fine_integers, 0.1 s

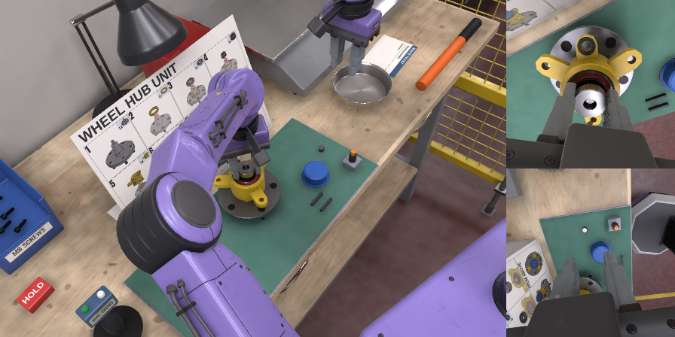R 552 -207 258, 0 0 -100, -96 -29 0, 31. L 552 43 123, 0 0 -100, -35 -94 0, 34. Base. Camera 40 319 888, 52 -30 -80, -57 -82 -7
55194,-20727,25768,-25205,18705,-39,3082,55188,4325,12259,-30885,5646,-27,3443,0,0,0

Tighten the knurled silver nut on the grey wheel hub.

55145,-20691,25801,-25219,18722,-22,3082,55140,4407,12260,-27654,14902,-30,0,4,0,4
